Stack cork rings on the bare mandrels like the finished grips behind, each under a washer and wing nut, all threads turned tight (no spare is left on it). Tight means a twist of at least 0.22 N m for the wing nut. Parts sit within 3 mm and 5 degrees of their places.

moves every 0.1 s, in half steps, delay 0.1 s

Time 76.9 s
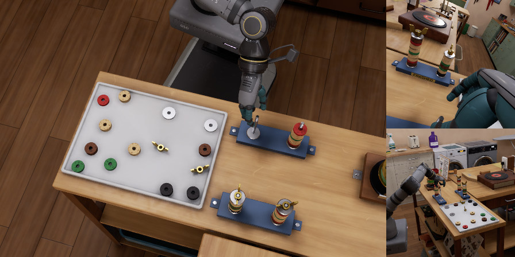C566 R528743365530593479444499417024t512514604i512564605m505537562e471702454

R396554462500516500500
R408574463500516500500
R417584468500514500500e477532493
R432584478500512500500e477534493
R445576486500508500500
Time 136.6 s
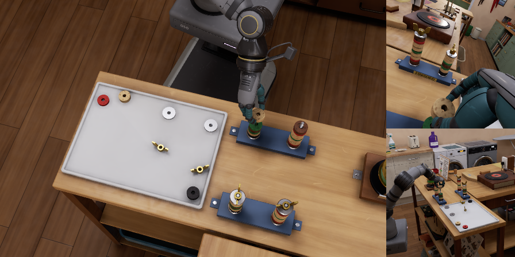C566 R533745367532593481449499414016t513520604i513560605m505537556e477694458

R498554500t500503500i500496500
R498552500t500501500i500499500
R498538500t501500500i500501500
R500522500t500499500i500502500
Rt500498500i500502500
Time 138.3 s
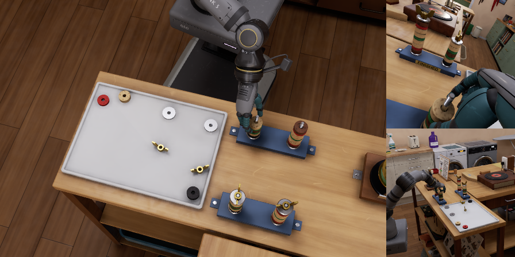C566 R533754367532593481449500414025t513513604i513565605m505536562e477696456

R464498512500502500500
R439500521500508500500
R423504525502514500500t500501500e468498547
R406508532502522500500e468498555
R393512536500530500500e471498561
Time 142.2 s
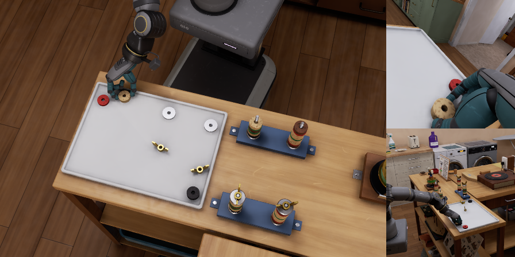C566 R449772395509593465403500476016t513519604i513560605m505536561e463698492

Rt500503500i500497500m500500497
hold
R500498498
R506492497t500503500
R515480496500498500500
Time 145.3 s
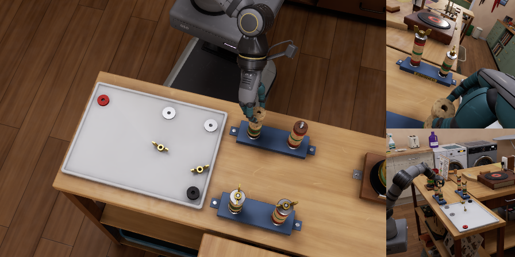C566 R534742367532593482450500413016t513520604i512560605m505537557e479692459

R496520500
R498524500
R498532500
R498538502t500503500i500497500
R498536502t500501500i500499500
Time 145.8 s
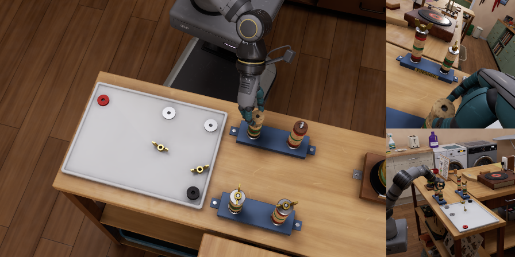C566 R533748367532593482450500414016t513520604i512560605m505537557e479693459

R498526500t500499500i500501500
R498514500t500499500i500501500
Rt500498500i500502500e496504496
Rt500497500i500503500
Rt500496500i500504500
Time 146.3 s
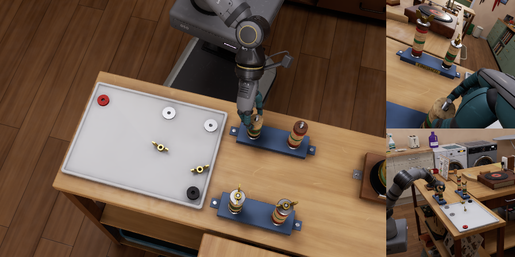C566 R533751367532593482450500414020t513517605i512562605m505537557e479693458

Rt500496500m500500502
Rt500497500m500500504
Rm500500504
Rm500500503
Rm500500502
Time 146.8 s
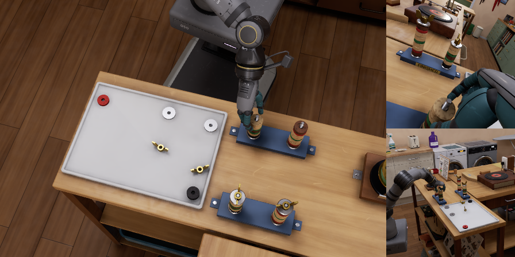C566 R533751367532593482450500414025t513513605i512565605m505537562e479693458

R498498502
Ri501500500m500500501
hold
R498500500
hold
Rt500499500i500502500
Rt500494501i499507501
Rt500486501i499516501
Rt500480499i500520499
Rt500482498i500516498
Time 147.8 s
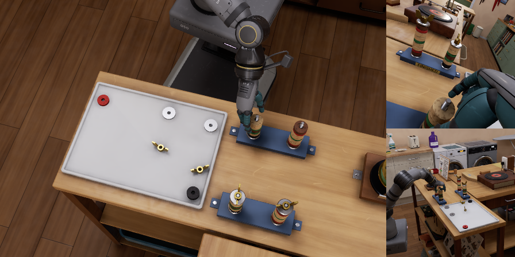C566 R533751367532593482450500414045t512501606i512580606m505537562e478693458

hold
hold
Rt500498499
hold
R494500501t500507501i500496501
R483502504t500510498i500490496
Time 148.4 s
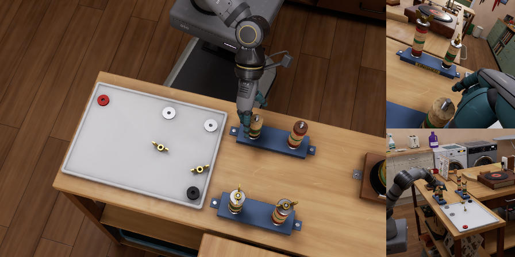C566 R533751367532593482450500414059t513490603i512587605m505537562e478693458

R471506507500502502500t500514493i500488491
R459516507503504506500t500514487i500491489
R453524509505506511500t500510488i500492488
R449530510508510515500t500504499i501497500e498500504
R450534510510512517500t499498500i500501499
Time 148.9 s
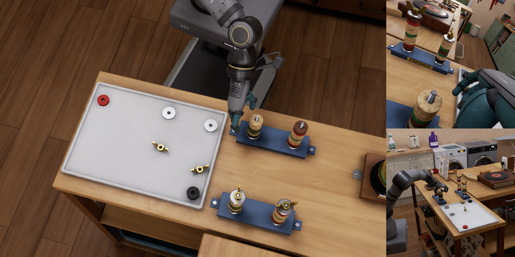C566 R526755369527595483448500415032t513509592i512570594m505537562e477693461

R451536508512516521500t500502498i500499498
R453538509513516524500t500509496i501492496m500500499
R455540509513516524500t501518495i502483495m500500497
R455542509512514519500t500500499i500500499m500500501
R457542509508510517500m500500501
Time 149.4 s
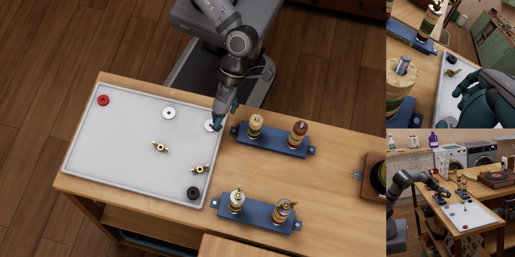C566 R513764372508599491437498422015t513520590i514559591m505537560e480692458

R461540508507508513500t500491500m500500502
R469534507
R479524504
R490514503
hold
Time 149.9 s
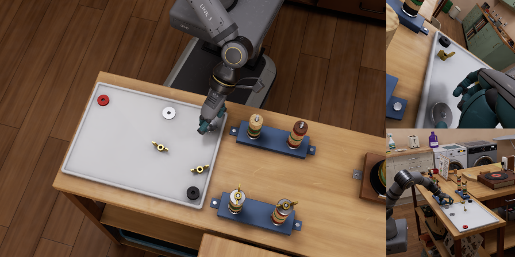C566 R507771373502600493435496424028t513511590i513568592m505537562e480693456

hold
R498498500
hold
R498502500
R498514500502500500500e495510491
R500524502t500504500i500496500e493514487
R500522500t501509500i501490500
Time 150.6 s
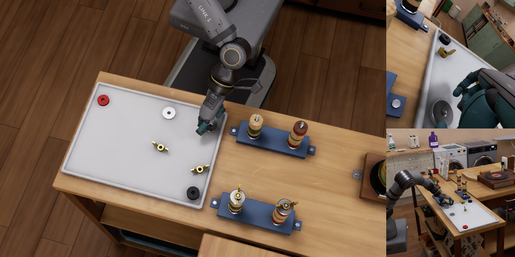C566 R507773373502600494435497424028t513511590i513568592m505537562e479695455

R500516502t500505500i500498499
Rt501505499i501495498m500500498
Rt500505499i501496498m500500497
Rt500505499
Rt499503499i500498500m500500497
R498504500i500497500
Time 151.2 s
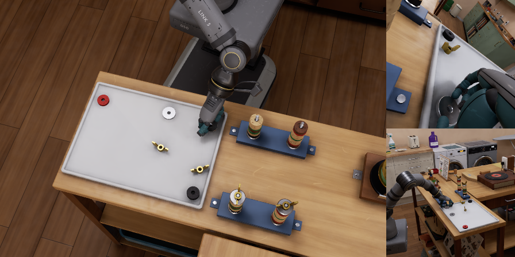C566 R507775373503600494435497424019t514518590i514561590m505537560e479695455

Rt499504499m500500498
Rt500505499i500495500
R498502500
R502492500
R508478499
R519450494500498500500
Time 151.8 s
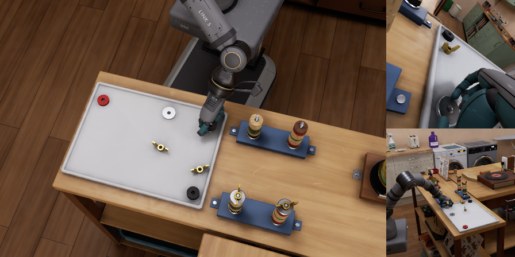C566 R508774373502600494435497424018t514518590i514561591m505537557e480695455

R531424491500494500500t501507499i501494498m500500499
R546402489500486500500t501506499m500500498e513482514
R560392487500480500500t500507498i501493497e513488508
R572392482500478500500t500508498i501492497m500500498
R585398478500476500500t500509497i501491497m500500498
